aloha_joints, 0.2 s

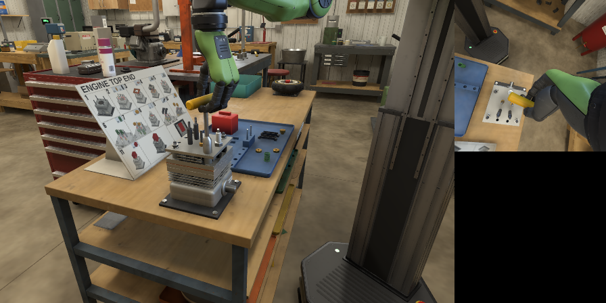R joints 54 -3 46 -101 -100, 636 -172 1092, 12 -57 -82, -17 80 -58, 15, tips 14 32 124, 21 60 125, 4 62 125, -12 63 123. Torso joints 923. Base. Camera 958 321 1240, -55 -72 -42, -79 61 -1
[0.941, -0.050, 0.809, -1.758, -1.742, 0.15, 0.014, 0.032, 0.124, 0.021, 0.060, 0.125, 0.004, 0.062, 0.125, -0.012, 0.063, 0.123, 0.923, 0.000, 0.000, 0.000]

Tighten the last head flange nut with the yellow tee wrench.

[0.922, -0.050, 0.851, -1.777, -1.830, 0.00, 0.018, 0.052, 0.116, 0.021, 0.051, 0.122, 0.004, 0.057, 0.123, -0.012, 0.055, 0.120, 0.924, 0.000, 0.000, 0.000]
